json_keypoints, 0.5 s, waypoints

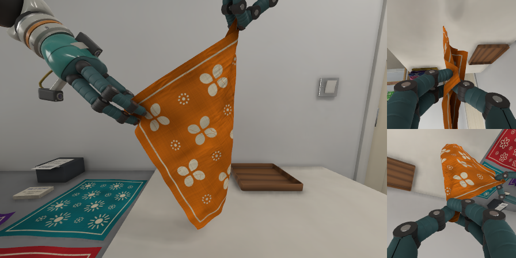R 453 -79 1236, 37 26 -89, -45 89 8, 0, tips 0 -4 143, 12 2 144, -12 7 146. L 450 104 1082, 14 -71 -69, 99 6 14, 0, tips 0 4 143, 12 -6 145, -12 -6 145. Base. Head 0 8. Camera 200 0 1087, 99 0 -14, 0 -100 0
{"right": {"points": [408.1, -110.8, 1343.1, 457.3, -88.3, 1235.5, 448.4, -70.5, 1237.0], "thumb": [0.0, -4.3, 142.7], "index": [11.5, 2.0, 144.0], "middle": [-11.5, 7.3, 146.3]}, "left": {"points": [433.4, 189.1, 1164.9, 459.7, 104.6, 1083.2, 439.9, 103.4, 1080.4], "thumb": [0.0, 4.2, 142.7], "index": [11.5, -6.3, 144.9], "middle": [-11.5, -5.9, 144.8]}, "base": [0.0, 0.0, 0.000], "head": [0.001, 0.138]}

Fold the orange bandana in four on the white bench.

{"right": {"points": [410.4, -141.1, 1309.6, 454.0, -113.2, 1200.8, 444.8, -95.7, 1203.5], "thumb": [0.0, 5.2, 137.6], "index": [11.5, -3.5, 141.7], "middle": [-11.5, -4.3, 141.2]}, "left": {"points": [427.4, 179.9, 1219.6, 459.7, 118.1, 1121.4, 440.1, 117.0, 1117.7], "thumb": [0.0, -5.5, 137.7], "index": [11.5, 2.6, 140.9], "middle": [-11.5, 1.8, 141.4]}, "base": [0.0, -0.2, 0.000]}
